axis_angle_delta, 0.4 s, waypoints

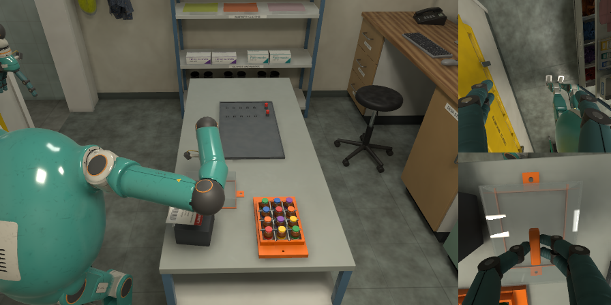R 281 -467 920, 3 1 -100, 96 27 3, 10, tips 0 -13 145, 12 14 146, -12 14 146. L 376 355 1126, 0 0 -100, 0 -100 0, 126, tips 0 75 145, 12 -74 147, -12 -74 147. Base. Camera -618 -786 1772, 77 21 -61, 26 -96 0

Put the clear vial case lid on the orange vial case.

right position: 0.0 0.0 3.0; rotation: -0.05 0.91 -0.42 0.4; gripper: 0.0; thumb: 0.0 2.0 -1.0; index: 0.0 -1.5 -0.6; middle: 0.0 -1.5 -0.7
left position: 0.0 0.0 0.0
base: 0.0 0.0 0.0
